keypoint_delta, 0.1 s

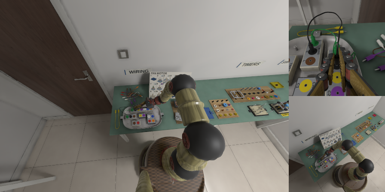R -76 858 430, -87 49 -7, -9 -1 100, 10. Base. Camera 932, 0 83 55, 100 0 0

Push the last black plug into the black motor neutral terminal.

R500500500499499509501500491 B500500500
